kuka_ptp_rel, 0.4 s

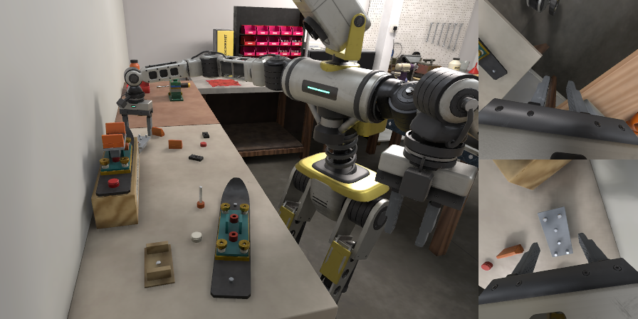R joints 80 80 -87 64 91 -82 -67, 392 -610 71, 0 -1 -100, 77 -63 1, 76. L joints 47 80 -23 116 95 -115 -135, 334 388 216, -1 0 -100, -21 98 0, 34. Torso joints 425. Base. Camera 786 555 514, -55 -72 -42, -81 59 3

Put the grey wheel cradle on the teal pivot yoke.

R: PTP_REL {A1 -2.76, A2 -1.00, A3 -0.60, A4 -1.25, A5 1.38, A6 2.81, A7 -0.44}
